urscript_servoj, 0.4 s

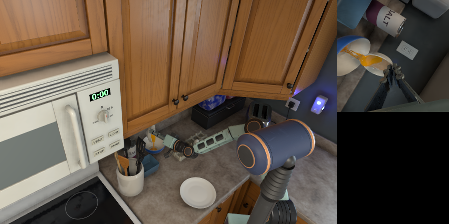R joints -6 62 54 104 -7 -48 1, 542 566 197, 60 79 -11, -53 50 68, 4. Torso joints 416. Camera -571 451 1171, 81 2 -59, 7 -100 6
servoj([-0.0990, 1.0772, 0.9415, 1.8218, -0.1257, -0.8319, 0.0255])
rq_move(248)
set_torso([0.416])

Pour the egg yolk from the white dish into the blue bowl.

servoj([-0.0449, 1.2755, 0.9788, 1.8594, -0.3803, -1.1474, 0.1773])
rq_move(254)
